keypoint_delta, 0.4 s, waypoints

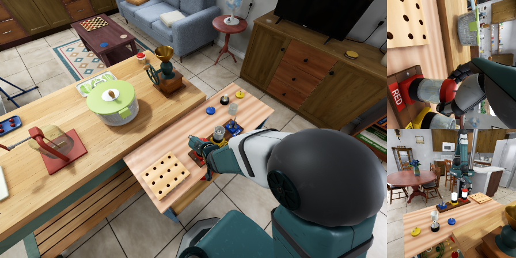R 38 672 353, 30 81 50, -85 -2 53, 53, tips 15 12 125, 23 81 126, 6 80 125. Base. Head 50 57. Camera 805, 0 84 54, 100 0 0

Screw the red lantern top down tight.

R524477552417543394492542408t503533492i499484497m500484496 B500500500
